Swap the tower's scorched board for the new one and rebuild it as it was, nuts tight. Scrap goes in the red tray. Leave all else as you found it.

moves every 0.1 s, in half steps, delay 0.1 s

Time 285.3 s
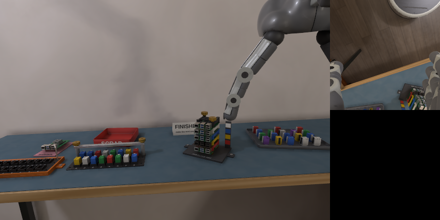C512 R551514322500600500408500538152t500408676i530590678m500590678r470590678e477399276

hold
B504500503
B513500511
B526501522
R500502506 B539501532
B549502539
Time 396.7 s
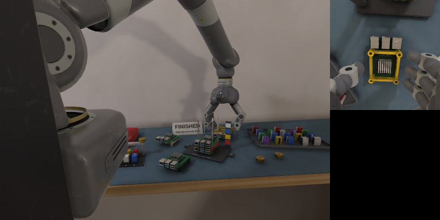C512 R562561439499600500416500554076t500449676i530548678m500548678r470549678e507436379

Rt500505500i500495500m500495500r500495500
R500502500t500505500i500495500m500495500r500495500
Rt500505500i500495500m500495500r500495500
Rt500505500i500495500m500495500r500495500
Rt500505500i500495500m500495500r500495500
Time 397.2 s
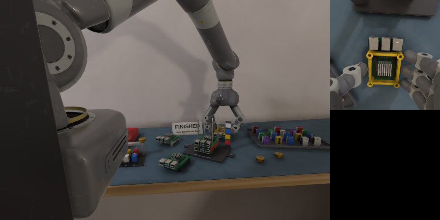C512 R562563439500600500416500555062t500455676i530541678m500541678r470542678e507437380

Rt500505500i500495500m500495500r500495500
Rt500499500i500500501m500495500r500499500
R500498500t500499500i500501500m500495500
R500490500t500503500i500499500m500500501r500498500
R500478500t500508499i500496499m500499500r500496499e487488501
R499462498t500512498i500495499m500498499r500494499e483480496
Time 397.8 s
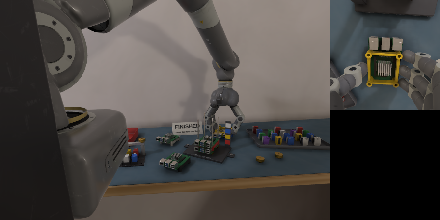C512 R562562439500600500416500555057t500456676i530539678m500536678r470539678e507437380

R497446497i500495499m500496499e484470487
R492422486t500511498i500494499m500495499r500494499e479454474
R482406477
R467404459
R454410443
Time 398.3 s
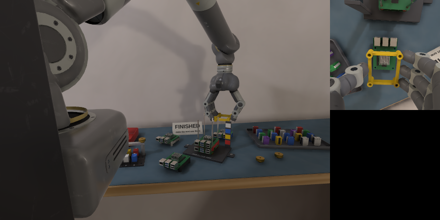C512 R560545437500600501416500554055t500458676i530538678m500536678r470538678e501426374

R446426429
R438444419
R435468416
R437490421
R454512443
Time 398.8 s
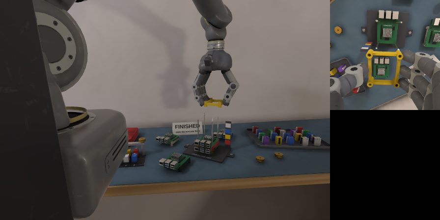C512 R544527417500600501416500554055t500458676i530538678m500536678r470538678e486406356

R474524467
R490524485
R496516495
R497512499
R500510500
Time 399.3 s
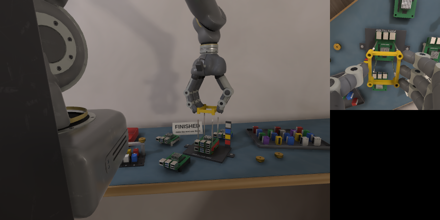C512 R538531408500600500416500554055t500458676i530538678m500536678r470538678e483403351

hold
hold
hold
R501504502499502503500
R500510504497502503500
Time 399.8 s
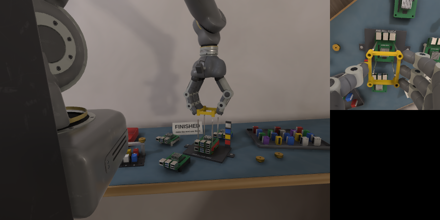C512 R537533408499600500416500555055t500458676i530538678m500536678r470538678e484403352

R501512502
R500510500
R499508498
R500508500
hold
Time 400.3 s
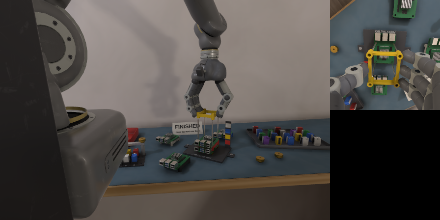C512 R538535409498600499417499555055t500458676i530538678m500536678r470538678e485405354

hold
R500500500
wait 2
R500506500
R500512500
R500518500
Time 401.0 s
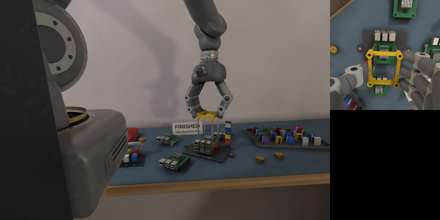C512 R538536409498600499417499555055t500458676i530538678m500536678r470538678e486405355

R500522500
R500534500
R500546500
R500550500
R499550498
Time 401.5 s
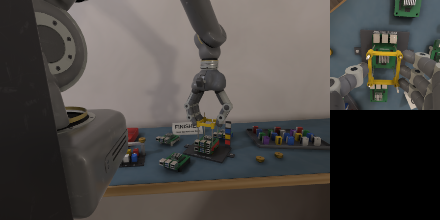C512 R538545409498600499417499555055t500458676i530538678m500536678r470538678e489408358

R500548500
R500544500
R500532500
R500518500
R499508498
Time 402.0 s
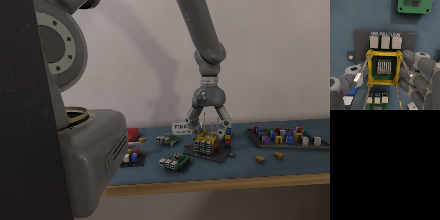C512 R538557409498600499417499555055t500458676i530538678m500536678r470538678e494413364

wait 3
Rt500505499i500497499m500497499r500497499
R500502500t500500501i500499500m500499500r500499500
Rt500498500i500502500m500502500r500502500
R500500500t500497500i500503500m500503500r500503500
R500490500t500497499i500504500m500505500r500504500
R500472500t500492500i500508500m500510500r500508500
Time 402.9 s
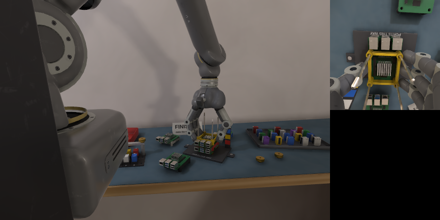C512 R538558409498600499417499555058t500456676i530540678m500538678r470540678e494414364

R498448501t500487500i500514500m500516500r500514500
R500430500t500489500m500513500
R500422500r500508500
R504422505
R524432527501500502500
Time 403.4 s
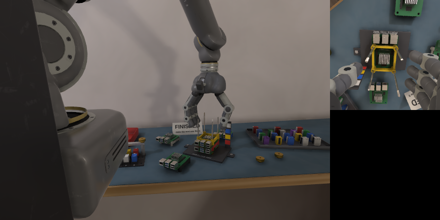C512 R537543409498600499417499555085t500445676i530553678m500553678r470554678e488407357

R545446555
R564480576
R569516585
R565552580502498499500
R554576567504498500500e550574562
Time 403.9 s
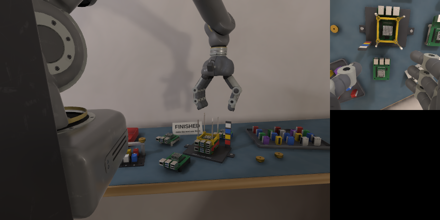C512 R550533424497600499417498555087t500444676i530554678m500554678r470554678e494413363

R537586546
R521586526
R511566511
R503542503
R500518500504500499500
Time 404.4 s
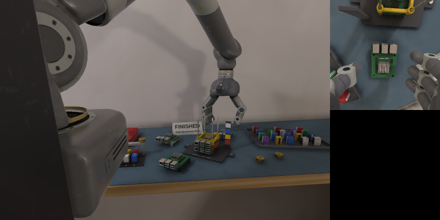C512 R559554435496600500416497554087t500444676i530554678m500554678r470554678e505430376

R499506498
hold
hold
R500512500t500505500i500496500m500496500r500496500
R500526500i500495500m500495500r500495500
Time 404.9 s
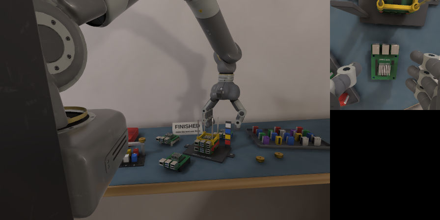C512 R560556435497600502416496554087t500444676i530554678m500554678r470554678e505431376

R500538500t500505500i500495500m500495500
R498542501t500505500i500495500m500495500r500495500
R498534501t500505500i500495500m500495500r500495500
R500522500t500505500i500495500m500495500r500495500
R500510500t500505500i500495500m500495500r500495500
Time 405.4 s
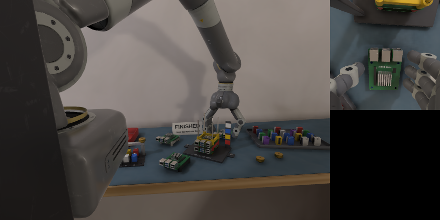C512 R559565435497600502416497554074t500450676i530548678m500548678r470548678e508436378

Rt500505500i500495500m500495500r500495500
Rt500505500i500495500m500495500r500495500
Rt500505500i500495500m500495500r500495500
Rt500505500i500495500m500495500r500495500
R500498500t500499500i500495500m500499500r500495500
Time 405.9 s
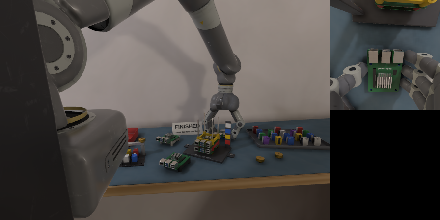C512 R559567435497600502416496554062t500456676i530541678m500541678r470541678e508436378

R500490500t500502500i500499500m500499500r500499500
R500478500t500506499i500499500m500498500r500499500
R500458500t500509498m500497499r500498499
R499438498
R492414490t500508499i500497499m500496499r500496499
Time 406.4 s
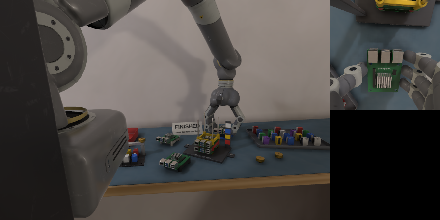C512 R559560435497600502416496554060t500457676i530540678m500540678r470540678e507433377

R484398481i500496499
R474394465
R461400449
R447418430
R436442418
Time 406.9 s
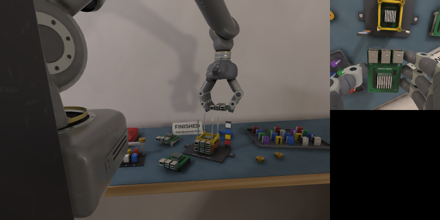C512 R552533426498600503416497554060t500457676i530540678m500540678r470540678e497416365

R432474413
R435502416
R452524437
R470532462
R485528484
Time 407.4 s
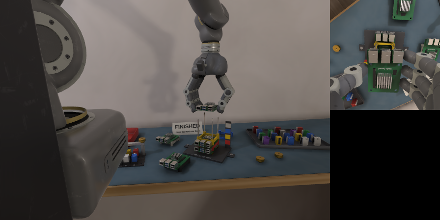C512 R536531406498600502416497554060t500457676i530540678m500540678r470540678e484402349

R496518495498502501500
R499512498
R500510500
hold
hold
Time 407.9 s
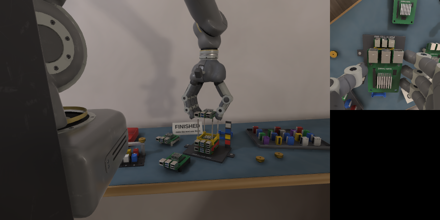C512 R535536404497600502417497555060t500457676i530540678m500540678r470540678e484402350

hold
R501504502
R501510502499500503500
R498510501
R500510500
R500508500
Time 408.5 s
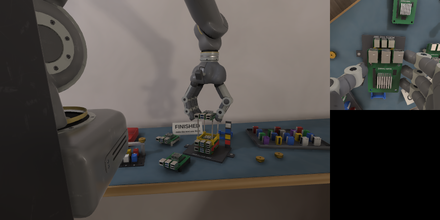C512 R535537405496600501417496555060t500457676i530540678m500540678r470540678e486403351

R500508500
hold
hold
hold
R500506500
R500514500
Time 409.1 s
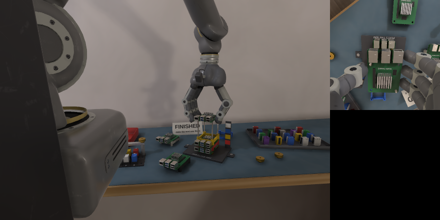C512 R535539405496600501417496555060t500457676i530540678m500540678r470540678e486404352

R500520500
R500524500
R500536500
R500546500
R500550500e515520526
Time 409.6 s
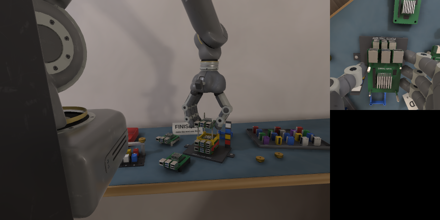C512 R535545405496600501417496555060t500457676i530540678m500540678r470540678e489406355

R500544500
R500532500
R499520498
hold
hold
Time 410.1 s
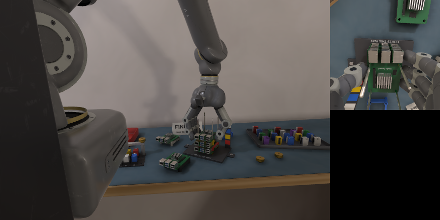C512 R535556405496600501417496555060t500457676i530540678m500540678r470540678e493411360

R500500500
hold
Rt500505500i500497500m500497500r500497500
R500502500t500502500i500499500m500499500r500499500
Rt500499500i500501500m500501500r500501500
Rt500498500i500502500m500502500r500502500
R500500500t500497500i500504500m500504500r500504500
R500490500t500496500i500505500m500505500r500505500
R500474500t500488500i500512500m500512500r500512500
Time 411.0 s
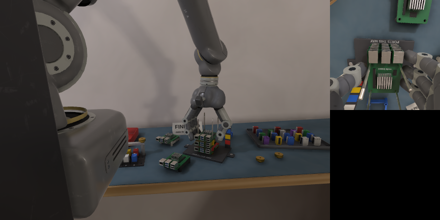C512 R535556405496600501417496555065t500454676i530543678m500543678r470543678e493411360

R500452500i500511500m500511500r500511500
R500434500
R500424500t500496500
R504424505
R522432528
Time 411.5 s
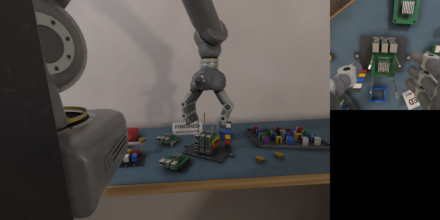C512 R535540405496600501417496555087t500444676i530554678m500554678r470554678e487405353

R541446555497500499500
R558478576
R566508586499498498500
R566536588
R560554582501500497500
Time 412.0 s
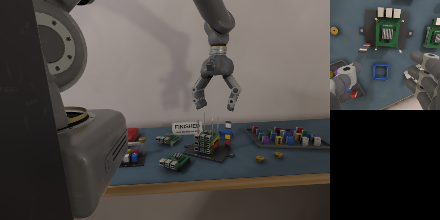C512 R549532422497600500416498554087t500444676i530554678m500554678r470554678e491410360

R552572572500500496500
R545586560
R531590541
R518582523503498497500
R508560510
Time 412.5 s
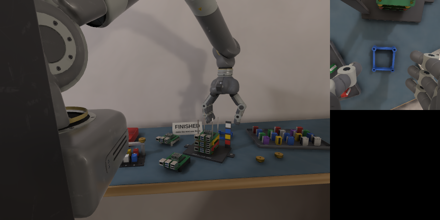C512 R561553438498600499416499554087t500444676i530554678m500554678r470554678e504431377

R501538504501500497500
R501518502
hold
hold
hold
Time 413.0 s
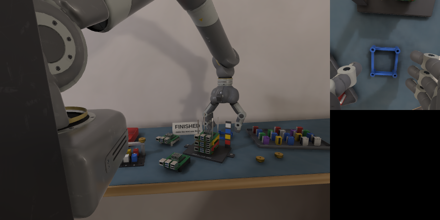C512 R562560439500600500416500554087t500444676i530554678m500554678r470554678e506436380

R498508501t500504500i500496500m500496500r500496500
R500518500t500505500i500495500m500495500r500495500
R500528500i500495500m500495500
R500532500t500505500i500495500m500495500r500495500
R500526500t500505500i500495500m500495500r500495500
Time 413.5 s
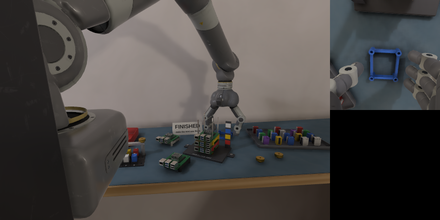C512 R562565439500600500416500554079t500448676i530550678m500550678r470550678e507438380

R500518500t500505500i500495500m500495500r500495500
R500508500t500505500i500495500m500495500r500495500
Rt500505500i500495500m500495500r500495500
Rt500505500i500495500m500495500r500495500
Rt500505500i500495500m500495500r500495500
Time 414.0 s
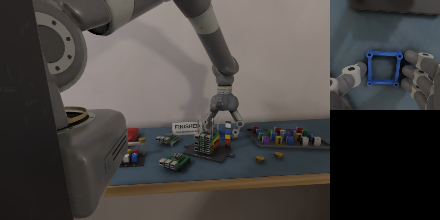C512 R561568440500600500416500554066t500454676i530543678m500543678r470545678e508440381

Rt500505500i500495500m500495500r500495500
Rt500505500i500495500m500495500r500495500
Rt500501500i500499500m500495500r500495500
R502500499m500495500r500495500
R502492499i500501500m500501500r500495500
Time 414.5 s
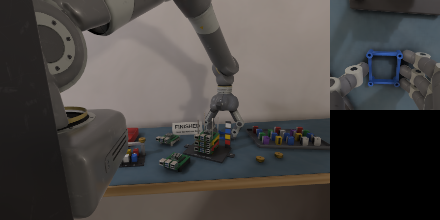C512 R561568439500600500416500554056t500458676i530539678m500537678r470541678e508440381

R500478500m500501500r500495500
R498456501t500503500i500499500m500498500r500499500
R497438497t500507498i500496499m500496499r500498499
R492414490500502500500t500511498i500494499m500494499r500496499e470450479
R486396482t500511498r500495499
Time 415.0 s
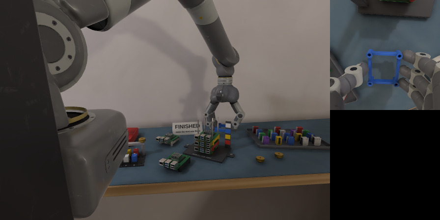C512 R561557439500600500416500554055t500458676i530539678m500537678r470539678e506435379

R472388468m500494499r500494499
R461394451t500510498
R450412433
R439430421
R432458413
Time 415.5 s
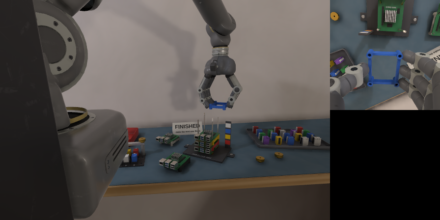C512 R551530426501600501416500555054t500459676i530538678m500536678r470539678e493414365

R432484415
R449510434
R469528459
R486528482
R496518495
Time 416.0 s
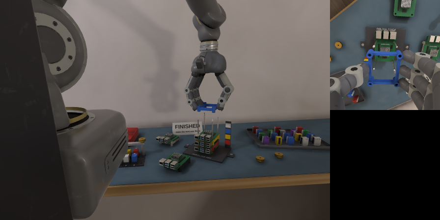C512 R538530409500600500416500555054t500459676i530538678m500536678r470539678e482402351

R499512498
R500510500
R500506500
hold
hold
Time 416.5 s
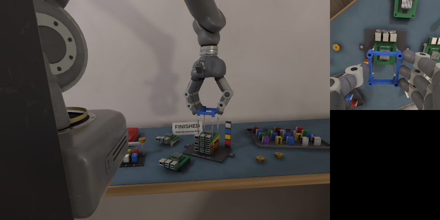C512 R538532408500600500416500555054t500459676i530538678m500536678r470539678e483403352

R500500500
hold
R500504500501502502500
R501508502500502504500
R501510502
R500508500
R497506499
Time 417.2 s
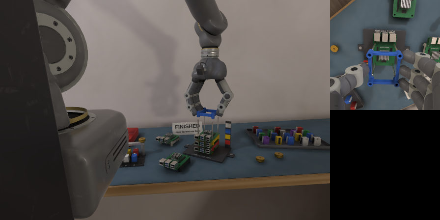C512 R538534409498600500417498555054t500459676i530538678m500536678r470539678e485404353

R500508500
hold
hold
hold
R500506500
R500514500
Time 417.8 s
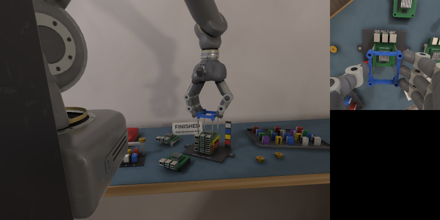C512 R538535409498600500417498555054t500459676i530538678m500536678r470539678e485405354

R500520500
R498522501
R500534500
R499546498
R500550500
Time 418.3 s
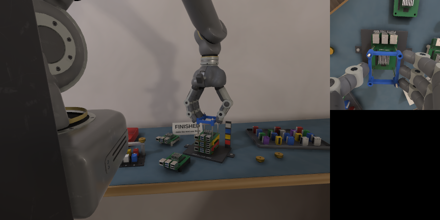C512 R537541409498600500417498555054t500459676i530538678m500536678r470539678e488407356

R500544500
R499532498
R499518498
R500508500
hold
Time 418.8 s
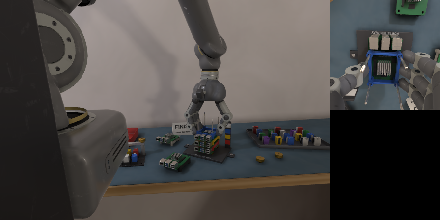C512 R538552409498600500417498555054t500459676i530538678m500536678r470539678e492411361

hold
Rt500505500i500497500m500497500r500497500
R500502500t500501500i500499500m500499500r500499500
Rt500498500i500502500m500502500r500502500
R500500500t500497500i500503500m500503500r500503500
R500488500t500496500i500504500m500504500r500504500
R500470500t500492500i500508500m500510500r500508500
R500444500t500487500i500514500m500516500r500513500
